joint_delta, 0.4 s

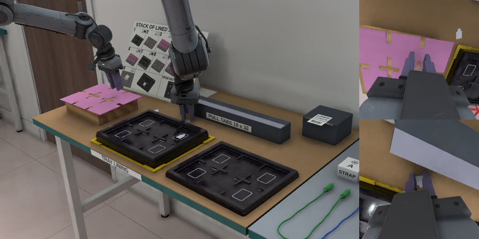R joints 9 6 -51 71 -15 -60 31, 361 15 14, 16 10 -98, 55 -83 0, 19. L joints -27 40 -13 113 -38 -56 70, 268 299 102, 21 0 -98, 0 -100 0, 24. Torso joints 653. Base. Camera -727 -1087 732, 62 66 -42, 70 -71 -7

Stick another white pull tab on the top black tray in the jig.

R484552443544578590497499 L499500501500499500501500
